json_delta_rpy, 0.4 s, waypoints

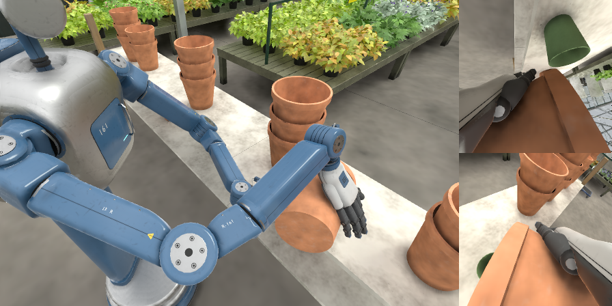R 891 -61 1185, -21 24 -95, 80 -52 -31, 39, tips 77 149 105, 38 200 143, 6 218 145, -25 206 138, -57 173 122. L 881 -61 1159, 86 1 51, -46 43 78, 41, tips 78 -148 105, 38 -204 137, 6 -218 145, -25 -205 138, -56 -175 121. Camera 640 -580 1863, -9 73 -68, 99 10 -3

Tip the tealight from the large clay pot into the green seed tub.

{"right": {"position": {"x": -5.2, "y": 13.3, "z": -11.7}, "rotation": {"roll": -1.5, "pitch": 0.5, "yaw": -1.9}, "grip": 0.29, "thumb": {"thumb_x": -4.5, "thumb_y": -0.3, "thumb_z": 3.0}, "index": {"index_x": 0.5, "index_y": 3.7, "index_z": -5.5}, "ring": {"ring_x": -0.1, "ring_y": 0.1, "ring_z": -0.1}, "little": {"little_x": 0.1, "little_y": -2.2, "little_z": 3.1}}, "left": {"position": {"x": 17.7, "y": 8.8, "z": 31.0}, "rotation": {"roll": -8.3, "pitch": 3.7, "yaw": 2.1}, "grip": 0.31, "thumb": {"thumb_x": -7.1, "thumb_y": 0.9, "thumb_z": 4.9}, "middle": {"middle_x": 0.0, "middle_y": -0.1, "middle_z": -0.1}, "ring": {"ring_x": -0.4, "ring_y": -0.7, "ring_z": -0.6}, "little": {"little_x": -1.8, "little_y": 3.0, "little_z": 3.0}}}
